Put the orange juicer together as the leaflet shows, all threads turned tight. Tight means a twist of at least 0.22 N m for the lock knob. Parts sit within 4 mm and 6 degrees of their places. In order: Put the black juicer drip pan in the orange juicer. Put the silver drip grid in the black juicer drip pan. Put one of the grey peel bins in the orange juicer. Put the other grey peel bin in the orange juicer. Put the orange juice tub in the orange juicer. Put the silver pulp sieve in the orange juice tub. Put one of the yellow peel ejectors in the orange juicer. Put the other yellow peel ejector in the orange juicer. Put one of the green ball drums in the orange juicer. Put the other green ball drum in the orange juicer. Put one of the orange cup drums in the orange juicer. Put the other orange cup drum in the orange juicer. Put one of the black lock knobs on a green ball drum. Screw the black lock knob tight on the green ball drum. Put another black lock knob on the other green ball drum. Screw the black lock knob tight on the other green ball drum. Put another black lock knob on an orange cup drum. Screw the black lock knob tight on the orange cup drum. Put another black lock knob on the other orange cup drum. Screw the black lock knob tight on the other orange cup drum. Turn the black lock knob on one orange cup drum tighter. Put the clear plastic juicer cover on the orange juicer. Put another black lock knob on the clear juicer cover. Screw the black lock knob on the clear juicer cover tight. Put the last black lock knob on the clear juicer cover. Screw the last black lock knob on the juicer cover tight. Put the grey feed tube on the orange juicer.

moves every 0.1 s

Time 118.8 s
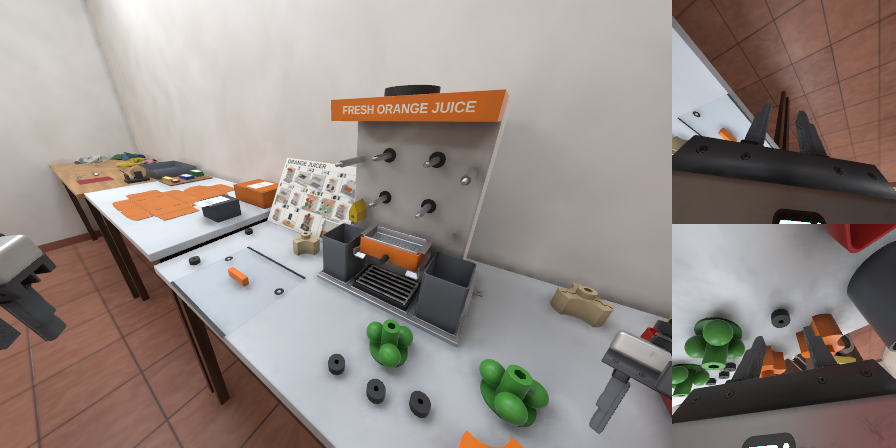C524 R591588282463589473547493412053e630539227 L409558296498599515403502475036e372538237

R529490517499530485500e499503497
R534492519499531485500
R539494522500532487500
R544495524501532488500
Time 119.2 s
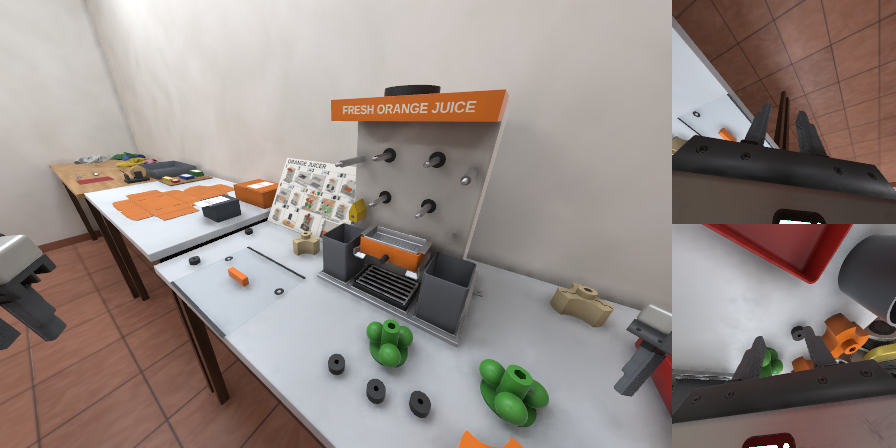C524 R606584290473595487500486401053e630539226 L409558296498599515403502475036e372538237

R547496525502532489500
R548496526503532490500
R549497527505532491500
R550497528506532492500
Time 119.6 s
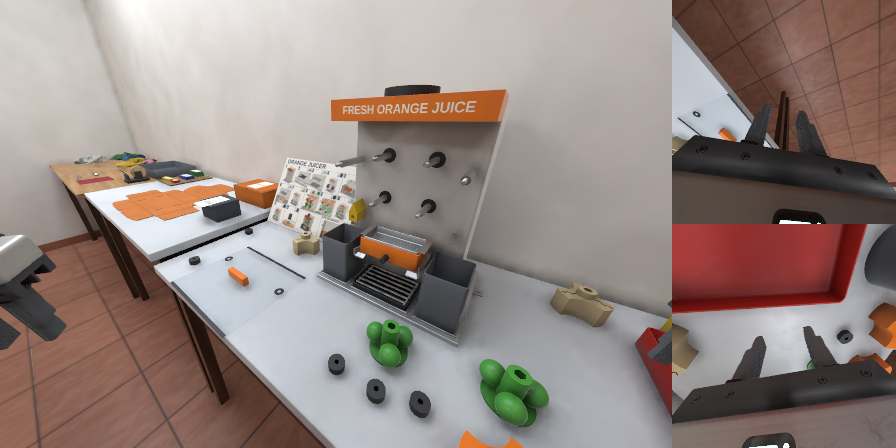C524 R626582301484599501452494412053e631538229 L409558296498599515403502475036e372538237

R551498528506532493500
R551498528507532494500
R551498528508533495500
R551498528510533497500
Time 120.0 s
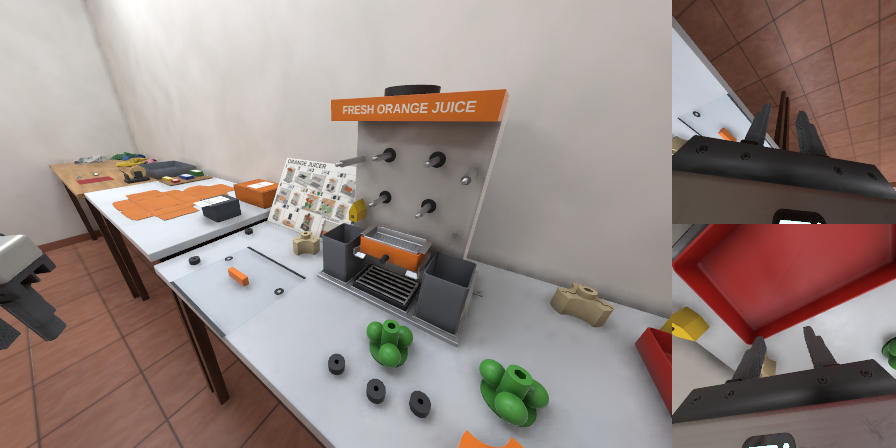C524 R648581313496599516416506445053e631536236 L409558296498599515403502475036e372538237

R549499528511532498500
R547500526511532499500
R542500523512532500500
R537499521514531501500
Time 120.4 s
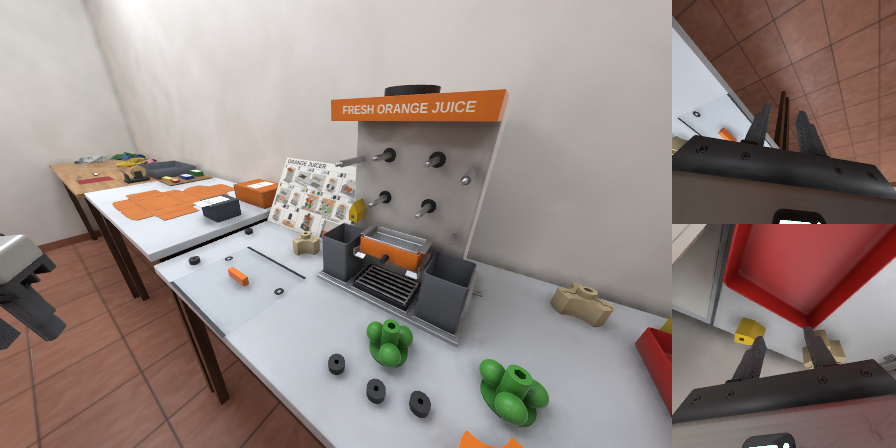C524 R666581323506596529402511486053e630536244 L409558296498599515403502475036e372538237

R532500518515531503500
R528501516515529504500
R524505514512522503500
R519507511508515502500
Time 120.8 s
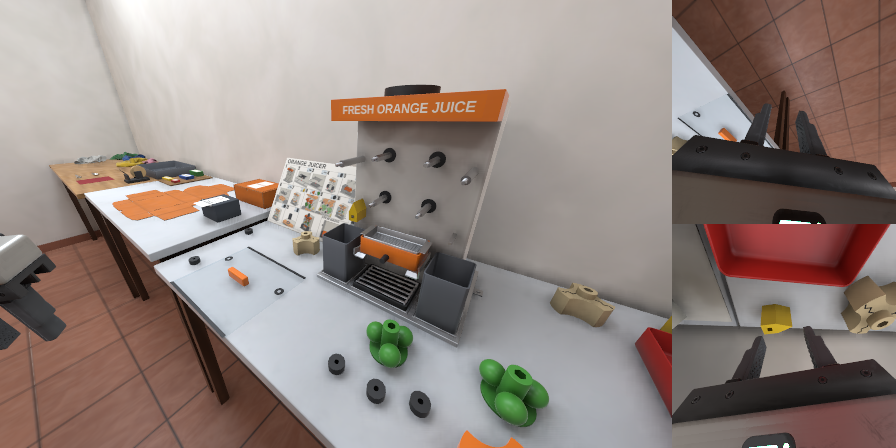C524 R681582331518588543406503534053e629536248 L409558296498599515403502475036e372538237

R512505506504508501500
R505502502
R501500501501500500500
hold
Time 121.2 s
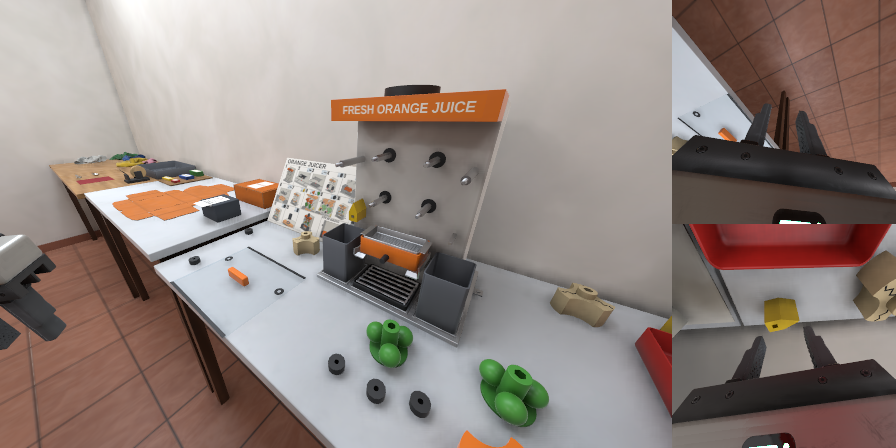C524 R684583333520587546409500541053e629536250 L409558296498599515403502475036e372538237

hold
R501511502500500500519
R502521505
R503525506
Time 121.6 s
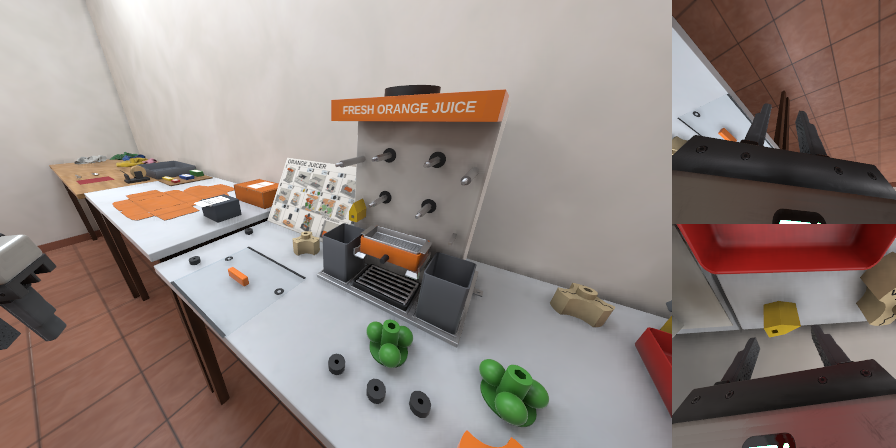C524 R684587333520587546409500541072e629536252 L409558296498599515403502475036e372538237

R502522505
R502520503
R501518503
R501511501
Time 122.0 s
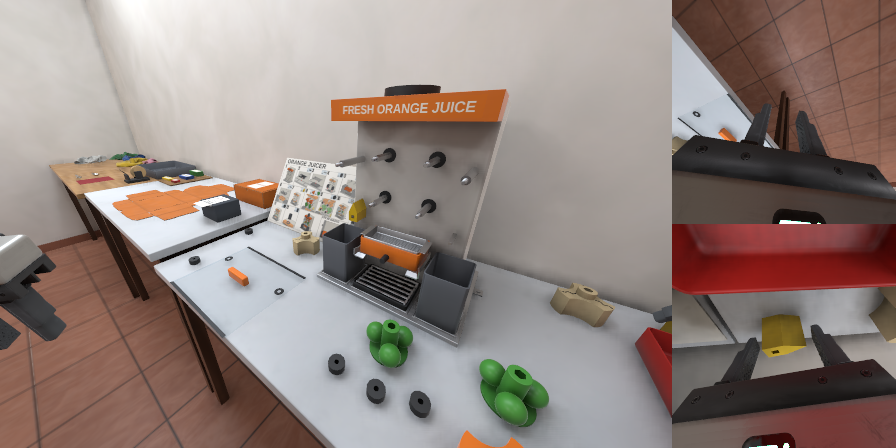C524 R685596335520587546409500541072e627538256 L409558296498599515403502475036e372538237

hold
hold
hold
R500500500500500500460
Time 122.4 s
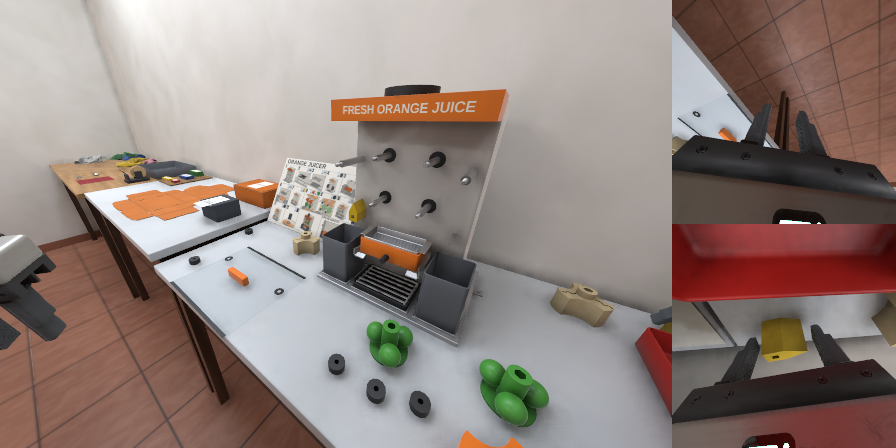C524 R685597335520587546409500541071e627539256 L409558296498599515403502475036e372538237

R500500500500500500460
R500500500500500500460
R500500500500500500490
R500500500500500500490
R500500500500500500490
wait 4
R498483500
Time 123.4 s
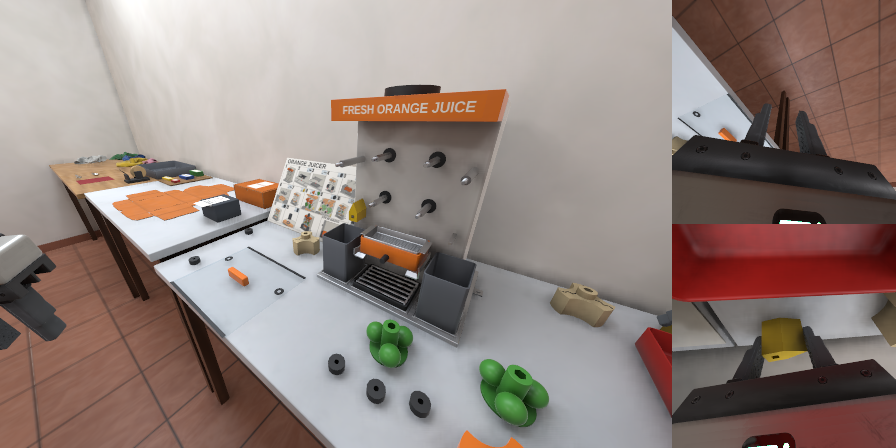C524 R685597335520587546409500541052e627539256 L409558296498599515403502475036e372538237

R495466500
R481462499
R466469497
R456476496
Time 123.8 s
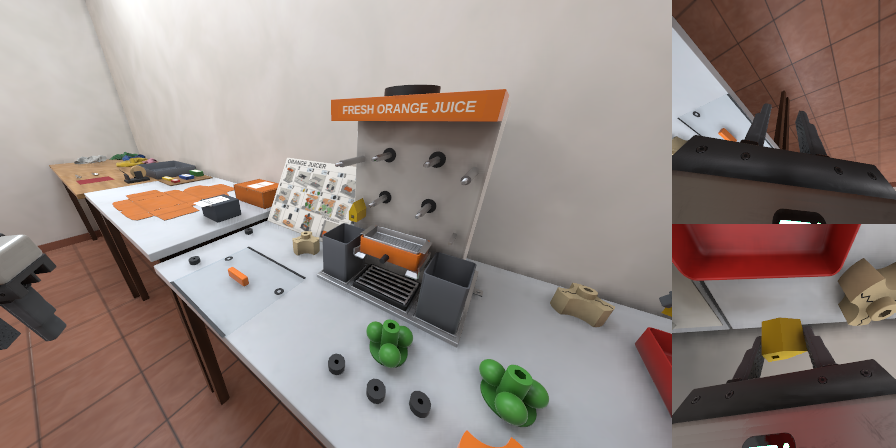C524 R675582334521586546409500541052e630536247 L409558296498599515403502475036e372538237

R450481496
R446483496
R445484496
R446484496
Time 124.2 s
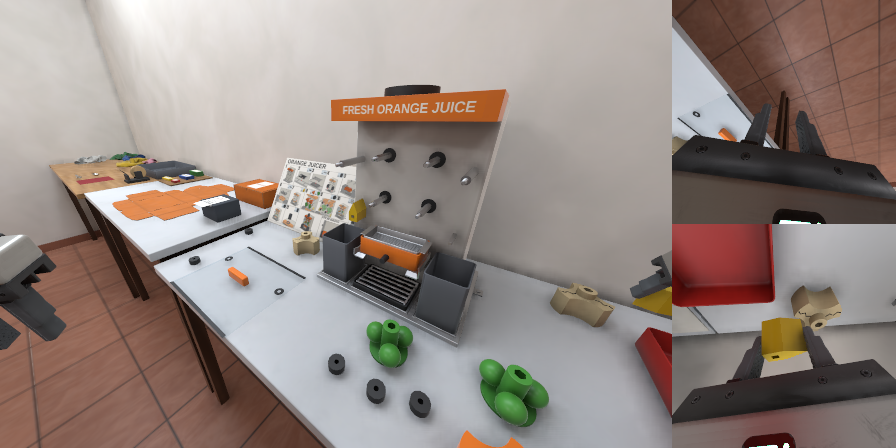C524 R652574332521586546409501541052e631535237 L409558296498599515403502475036e372538237

R446484496e501502494
R446484496e501502499
R445484496e501501503
R445484496e501499508
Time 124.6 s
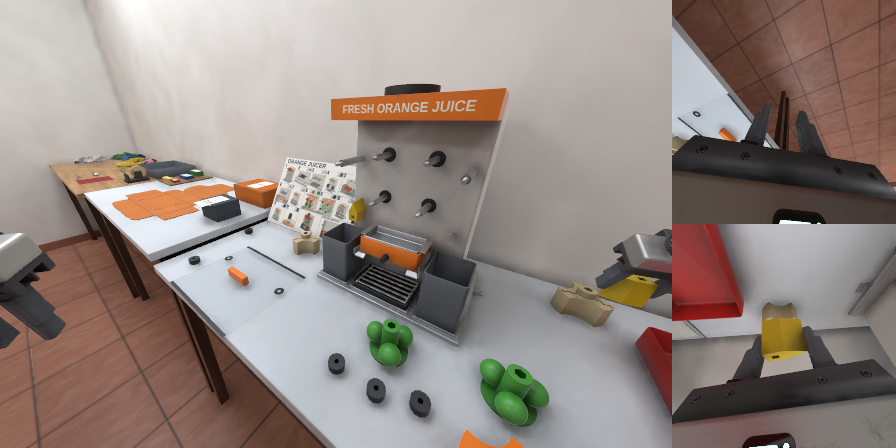C524 R629567330521586546409501541052e631535236 L409557296498599515403502475036e372538237

R446484496
R446484496
R446485496
R447485496
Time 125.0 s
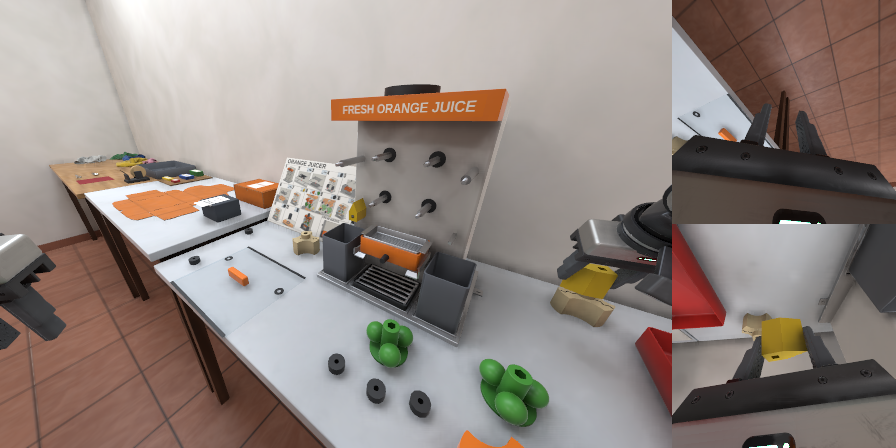C524 R606560328521586546409500541052e630535243 L409558296498599515403502475036e372538237

R450485496
R459487497
R471491498
R485495499
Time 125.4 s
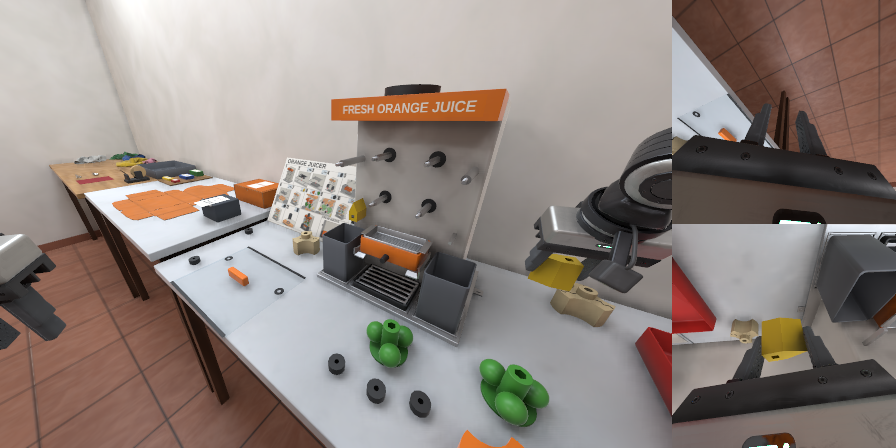C524 R591555327521587546409500541052e628533254 L409558296498599515403502475036e372538237

R495499499
hold
R500500500
hold
R500500500e500496497 L500501500
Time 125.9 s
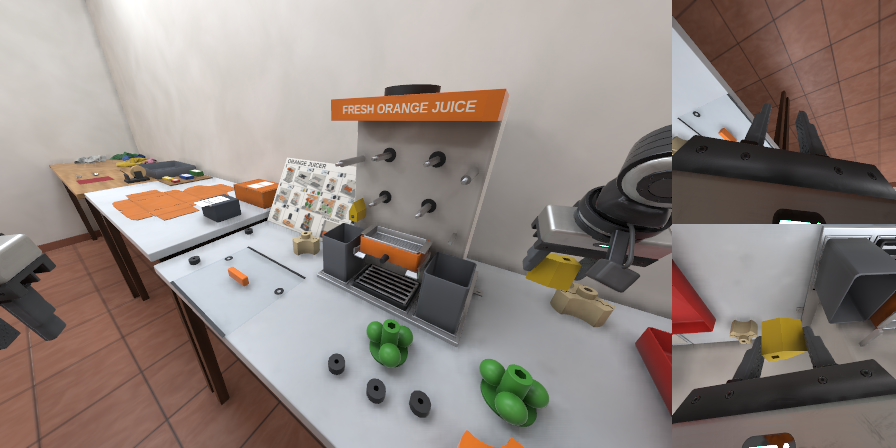C524 R590555327520587545409500541052e628533255 L409558296498599515403502475036e372538237

R500501500e501494497
Re501493497 Le499493495
Re501491497 Le499490494
Re501489496 Le499487493
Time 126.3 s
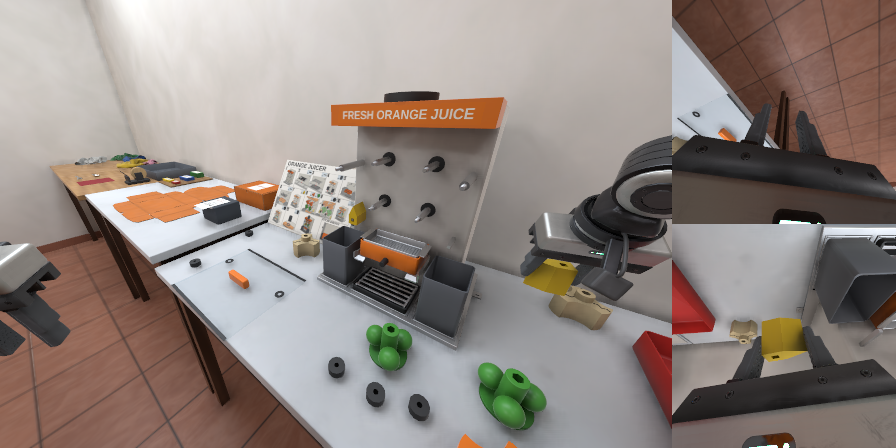C524 R590558327520587545409500540052e628533254 L409561296498599515403502475036e372539235

Re501487495 Le499485492
Re501485495 Le499483491
Re501483495 Le499481491
Re501482495 Le499479491
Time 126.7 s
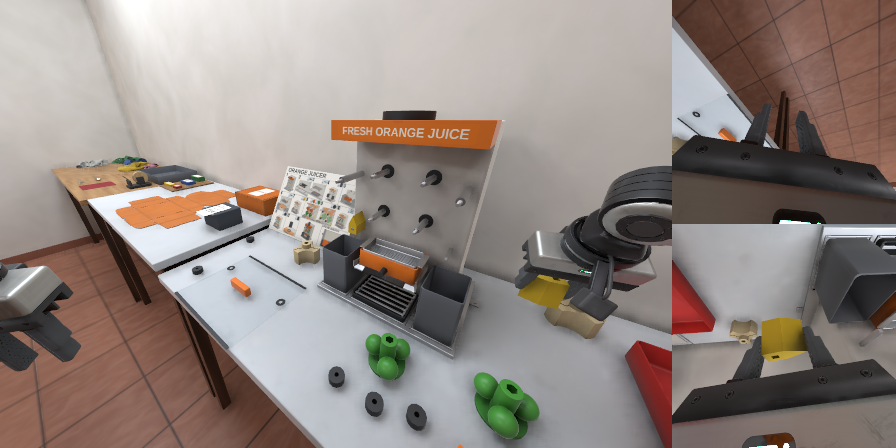C524 R590566327520587545409500541052e629534252 L409569296498599515403502475036e372539232

Re501482496 Le499479492
Re501482496 Le499480493
Re501482497 Le499480494
Re501482498 Le500480495
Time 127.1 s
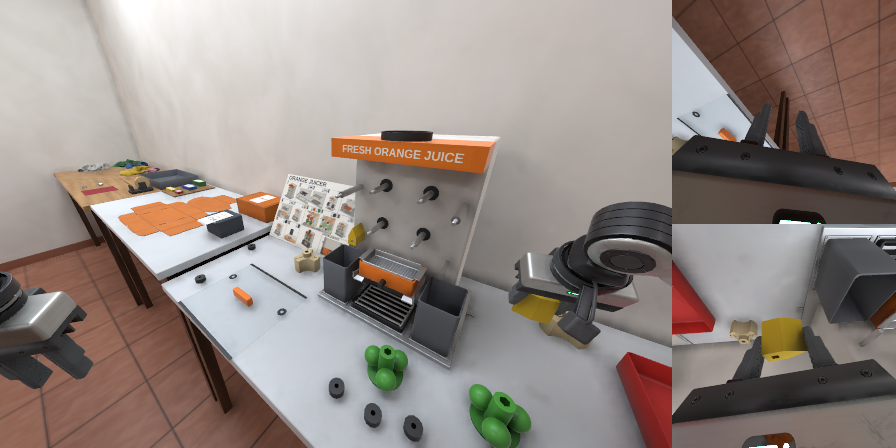C524 R590575327520587546409500541052e629535250 L409578296498599515403502475036e371539229

Re500482498 Le500481496
Re500484499 Le500483496
Re500487499 Le500485497
Re500489499 L500499500e500488498
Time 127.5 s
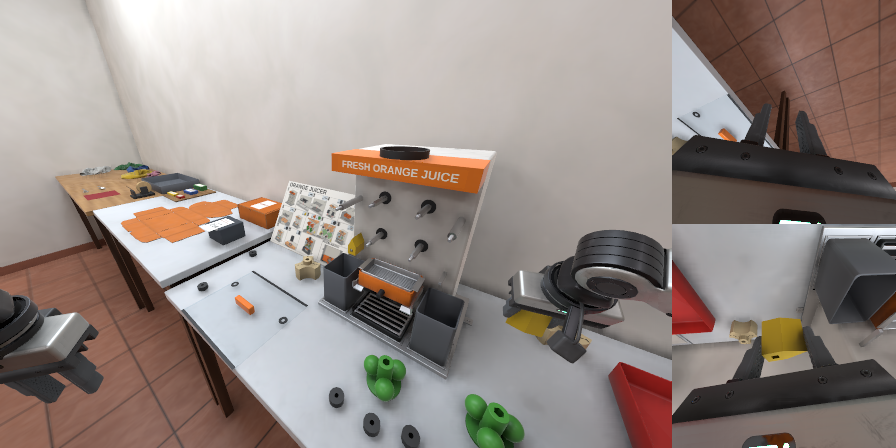C524 R590582327520587545409500541052e629535250 L409585296498599515403502475036e371538227

R500499500 Le500491499
R500499500
hold
hold
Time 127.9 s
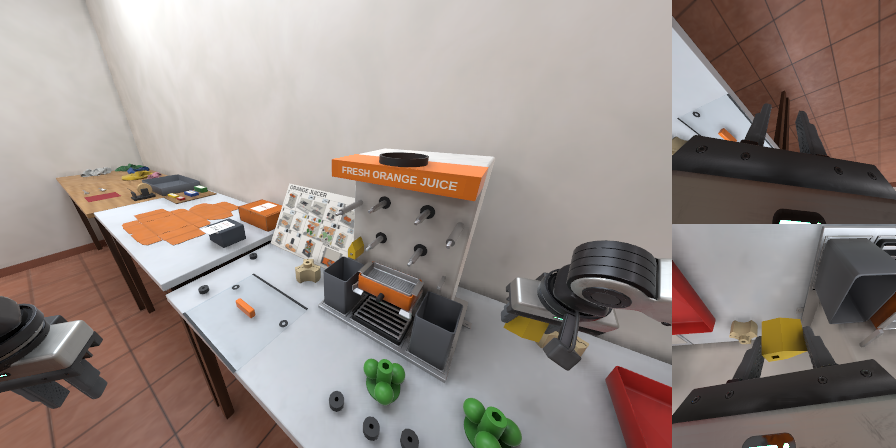C524 R590585327520587545409500541052e629536250 L409588296498599515403502475036e371539227

hold
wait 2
B495500503
B483500512
B468499523
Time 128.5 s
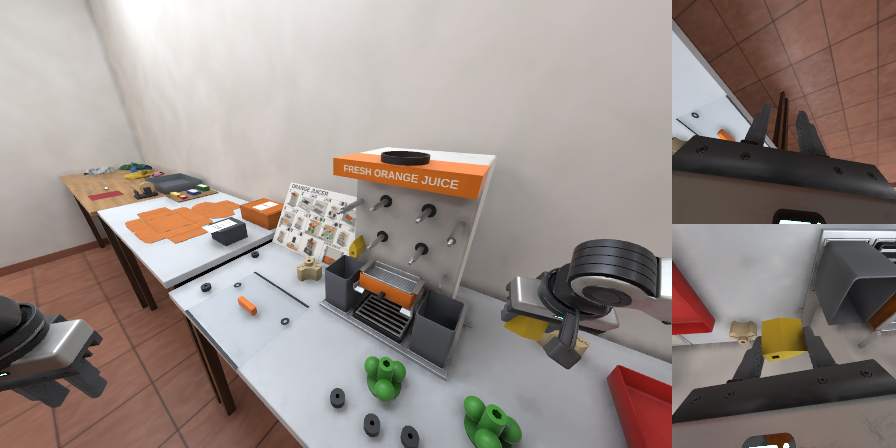C524 R590585327520587545409500541052e629536249 L409588296498599514403502475036e371539226

R499498498 L499499497 B455499532
B446498538
B441498541
B441498542
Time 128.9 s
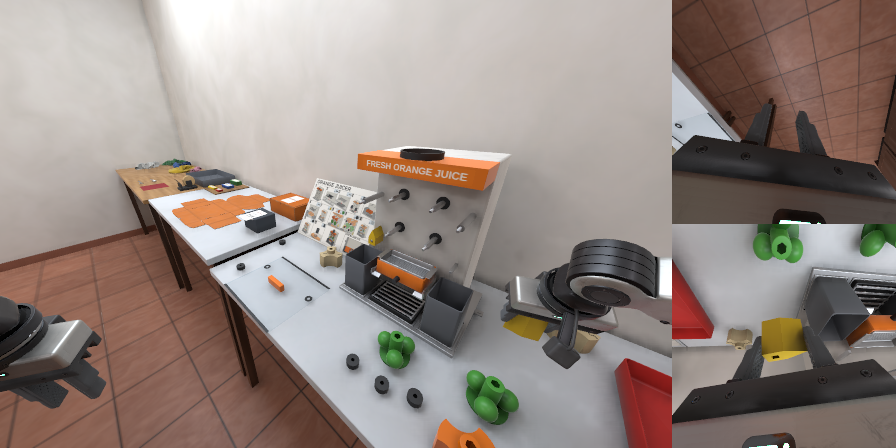C524 R590585327520587545409500541052e629536250 L409588296498599515403502475036e371539227

B445498540
R500500501500499500500 B453498534
R500500501 B464499526
B478499516
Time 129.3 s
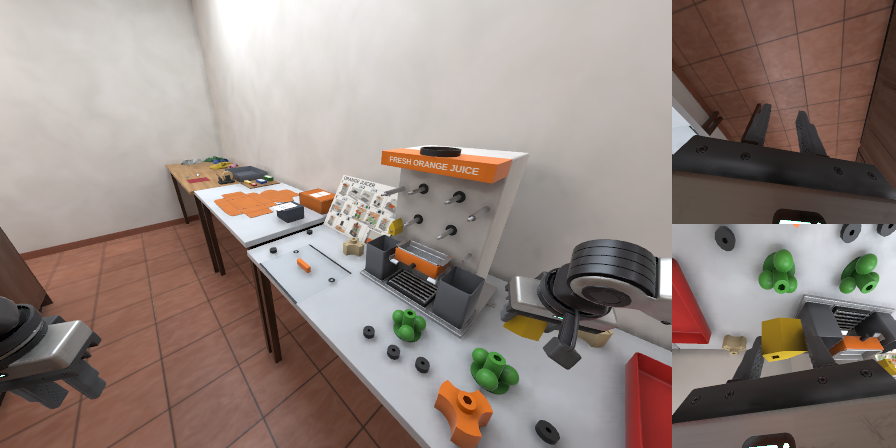C524 R590585327520587546408500540052e629536251 L409588296498599515403502475036e371539227

R501501500 L500500502 B493500507
R501501501 B501500509
B502500520
B500500535
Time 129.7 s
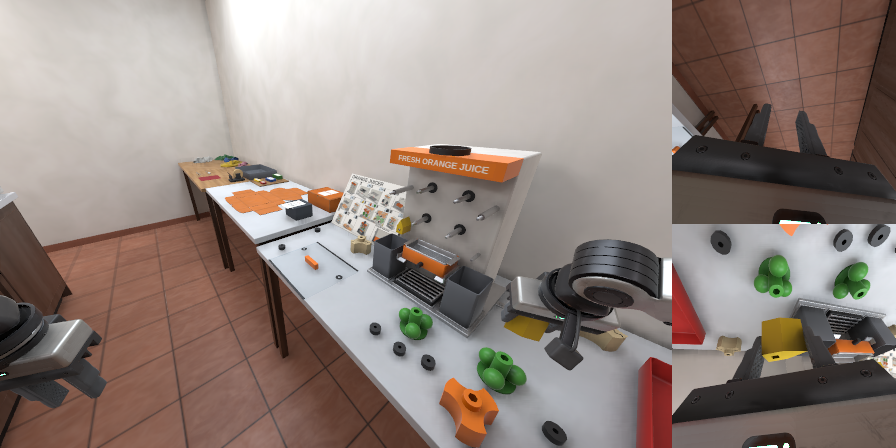C524 R590585327520587546408500540052e629536249 L409588296498599515403502475036e371539227

R499499500 B499500547
L499500499 B499500558
B500500566
R499500500 B500500572
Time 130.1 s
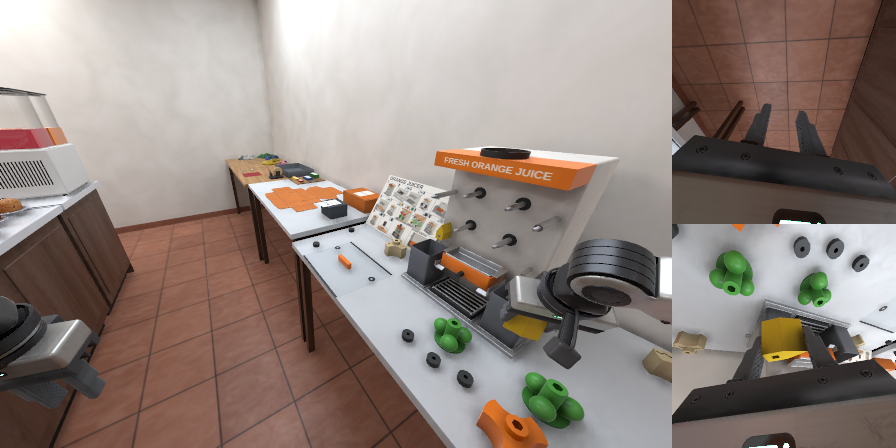C524 R590585327520587546408500540052e629536250 L408588296498599515403502475036e371539227

B500500575
B500500576
B500500574
B500500569
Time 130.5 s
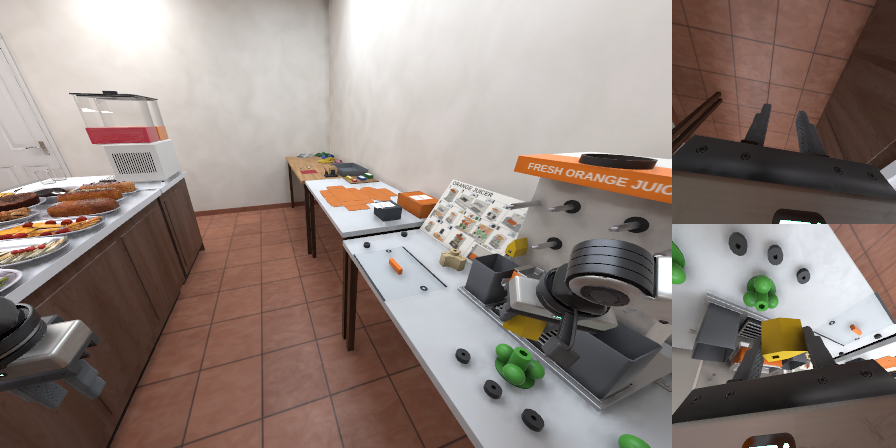C524 R590585327520587546408500540052e628536254 L409588296498599515403502475036e371539223

B500500563
B500500554
B500500544
R501499499 B500500532
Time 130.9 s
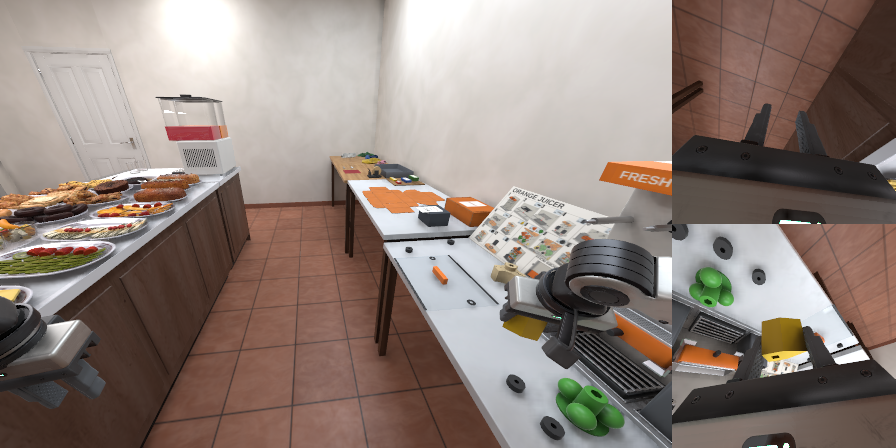C524 R590585327520587546408500540052e629536250 L409588296498599515403502475036e371539227

B500500518
L501500501 B501500506
R501500499 B507500500
R501501500 B516500499
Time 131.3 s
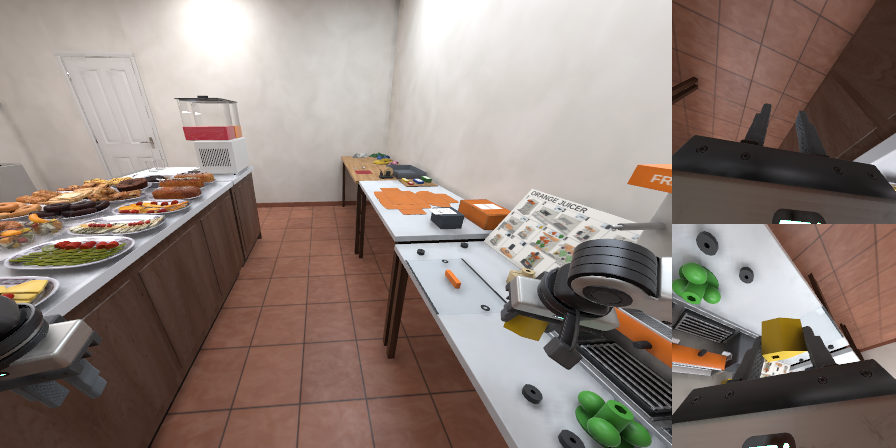C524 R590585327520587546408500540052e629536251 L409588296498599515403502475036e371539228

B526500499
B534500499
B542500499
B550500499
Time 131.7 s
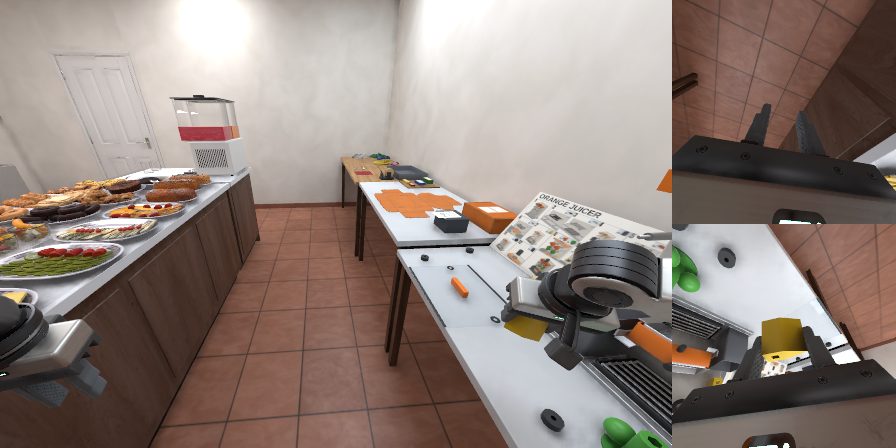C524 R590585327520587546408500540052e629536250 L409588296498599515403502475036e371539227

B557500498
R500500501 B562500498
B565500498
B568500499
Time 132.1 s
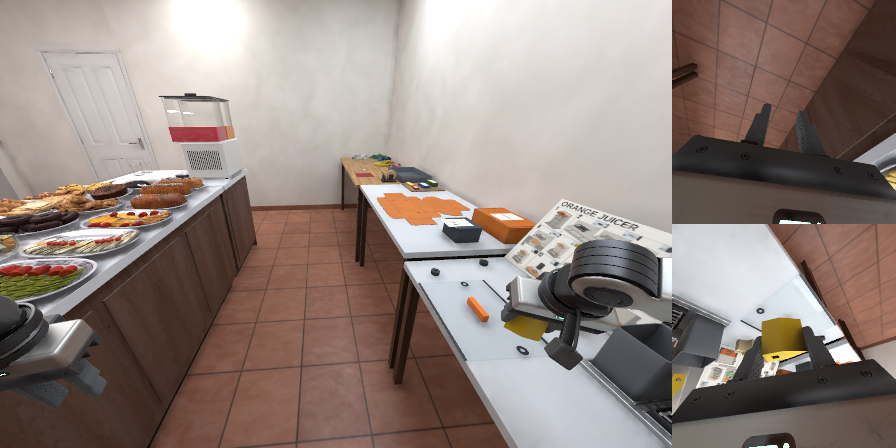C524 R590585327520587546408500540052e629536250 L409588296498599515403502475036e371539227

B569500498
B569500498
B568500498
B566500499
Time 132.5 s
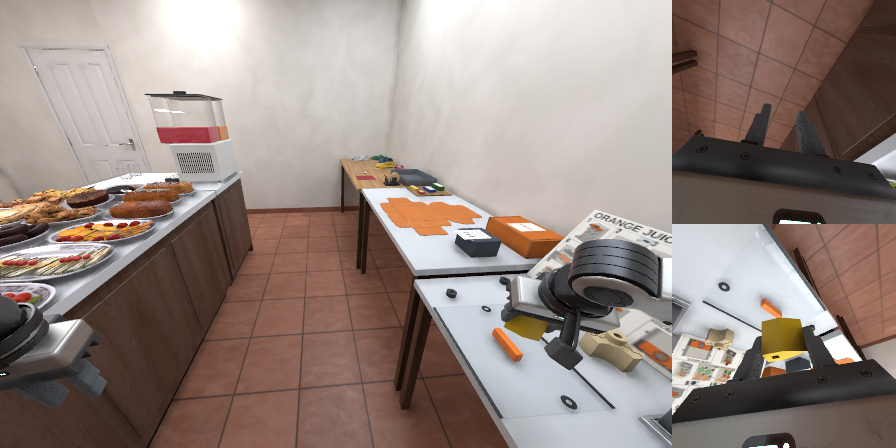C524 R590585327520587546408500540052e629536250 L409588296498599515403502475036e371539227

B563500498
B558500498
B551500499
B544500499
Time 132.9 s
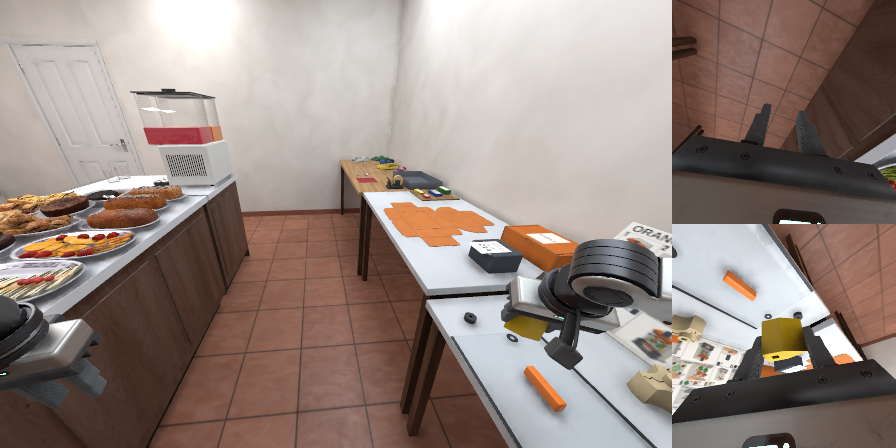C524 R590585327520587545408500540052e629536249 L409588296498599515403502475036e371539227

B536500499
B528500499
B519500500
B510500500
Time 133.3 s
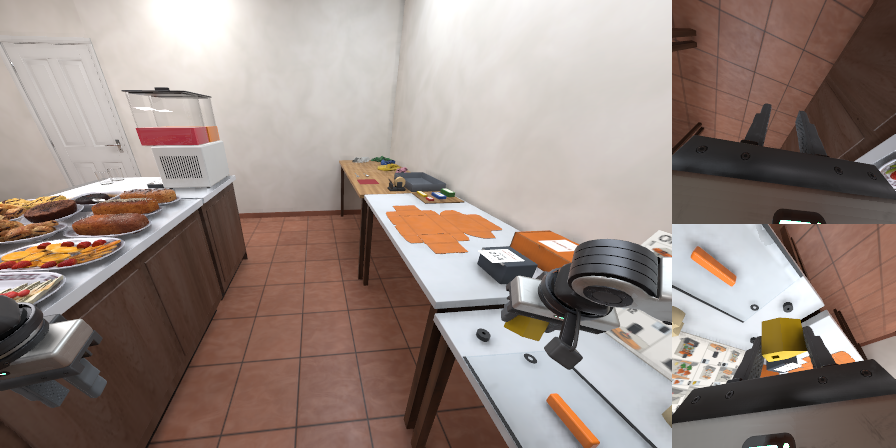C524 R590585327520587545408500540052e629536249 L409588296498599515403502475036e371539227

B503500498
B500500494
B501500489
B503500483
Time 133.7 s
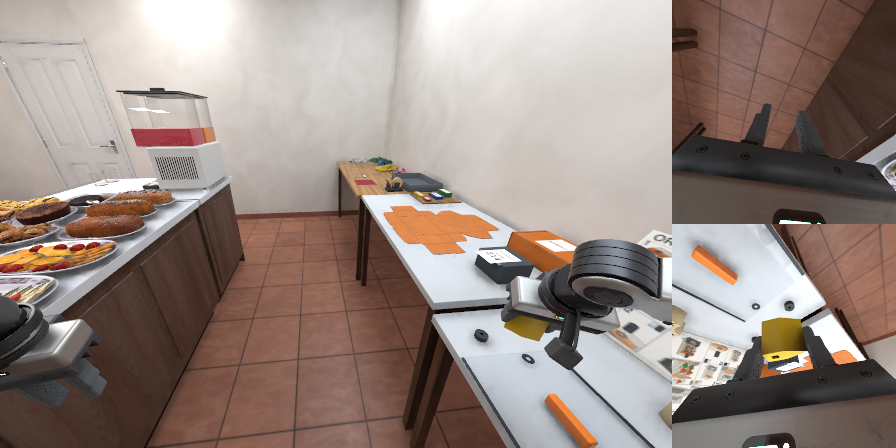C524 R590585327520587546408500540052e629536250 L409588296498599515403502475036e371539227

B504500477
R501500500500501500500 B505500471
R501500499 L501500500 B505500465
L501500501 B506499460
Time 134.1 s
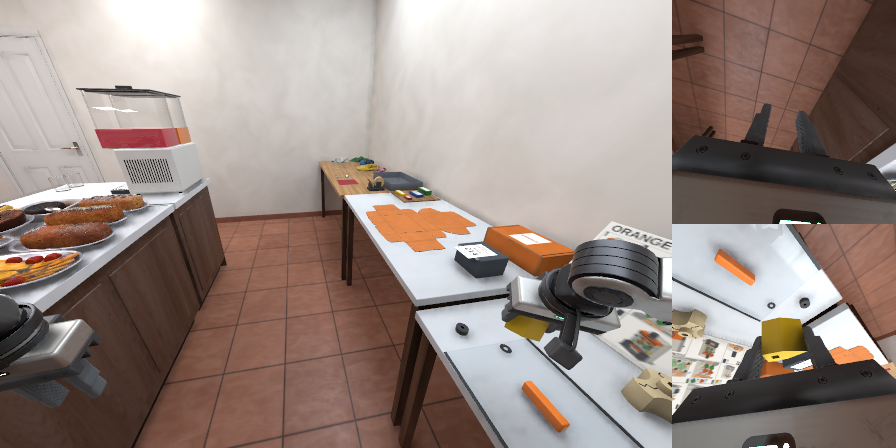C524 R590585327520587546409500541052e630536248 L409588296498599515403502475036e371539229

B507499455
B508500451
B508500446
B509500441
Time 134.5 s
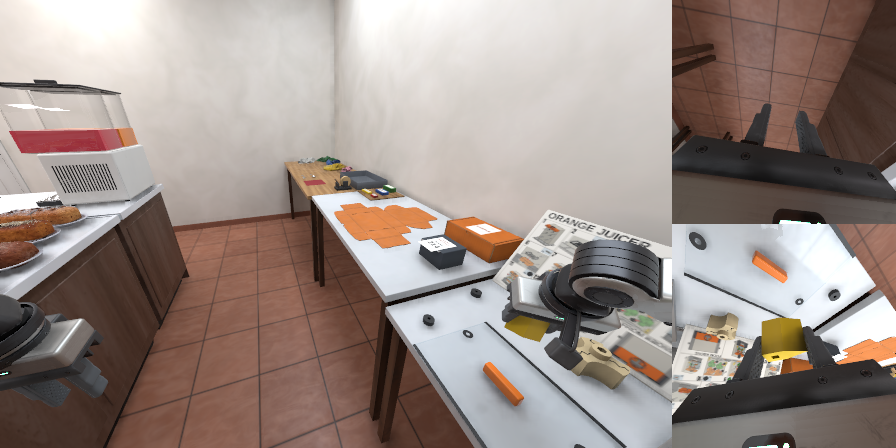C524 R590585327520587546409500541052e629536250 L409588296498599515403502475036e371540227

B509499437
R501500500 B510499433
B510499430
B511500426
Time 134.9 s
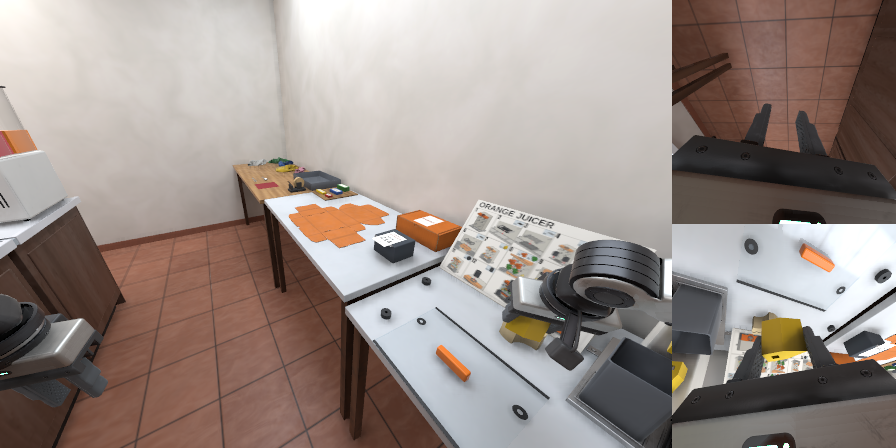C524 R591585326520587546409500541052e629536249 L409588296498599515403502475036e371540228

B511499423
L500500501 B512499421
L501500501 B512499419
B512499417
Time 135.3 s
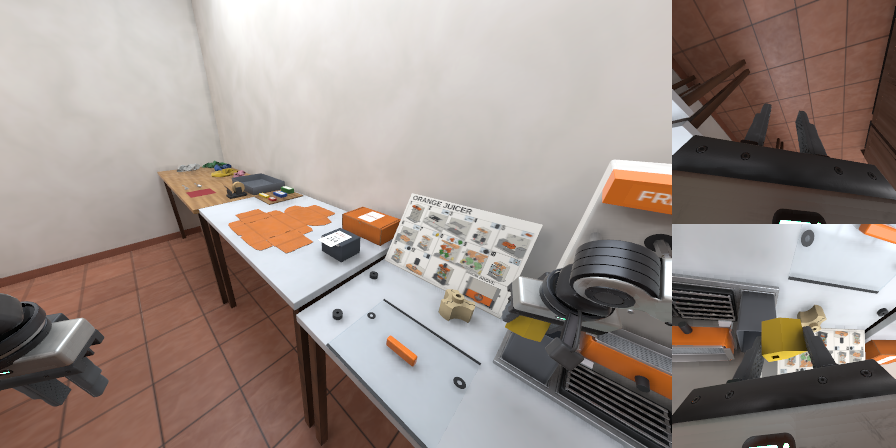C524 R591585326520587546409500541052e629536249 L409588297498599515403502475036e371540228

B512499416
B513499415
B513499414
B513499414
